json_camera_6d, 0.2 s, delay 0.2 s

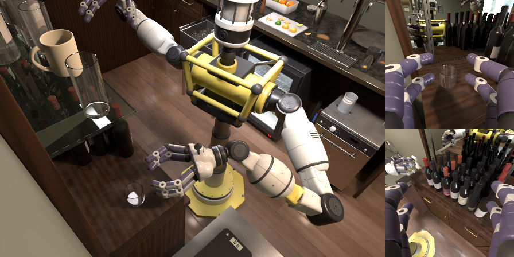R -395 -519 1283, -18 96 -20, -98 -16 13, 202, tips 29 -117 235, 29 116 235, -29 116 235, -29 -116 235. L -145 178 1060, -95 27 -14, -29 -72 63, 82, tips 30 54 235, 29 -54 235, -29 -54 234, -29 54 235. Camera 1059, 3 -67 -75
{"right": {"position": [-0.395, -0.519, 1.283], "rotation": [-0.087, -0.224, -0.971, -0.979, -0.161, 0.125], "gripper": 0.202, "thumb": [0.029, -0.117, 0.235], "index": [0.029, 0.116, 0.235], "middle": [-0.029, 0.116, 0.235], "ring": [-0.029, -0.116, 0.235]}, "left": {"position": [-0.145, 0.178, 1.060], "rotation": [-0.071, -0.644, -0.762, -0.294, -0.716, 0.632], "gripper": 0.082, "thumb": [0.030, 0.054, 0.235], "index": [0.029, -0.054, 0.235], "middle": [-0.029, -0.054, 0.234], "ring": [-0.029, 0.054, 0.235]}}

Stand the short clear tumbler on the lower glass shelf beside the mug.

{"right": {"position": [-0.395, -0.519, 1.283], "rotation": [-0.088, -0.220, -0.971, -0.978, -0.165, 0.126], "gripper": 0.202, "thumb": [0.029, -0.117, 0.235], "index": [0.029, 0.116, 0.235], "middle": [-0.029, 0.116, 0.235], "ring": [-0.029, -0.116, 0.235]}, "left": {"position": [-0.142, 0.236, 1.114], "rotation": [-0.071, -0.644, -0.762, -0.286, -0.718, 0.634], "gripper": 0.082, "thumb": [0.030, 0.054, 0.235], "index": [0.029, -0.053, 0.235], "middle": [-0.029, -0.054, 0.234], "ring": [-0.029, 0.054, 0.235]}}
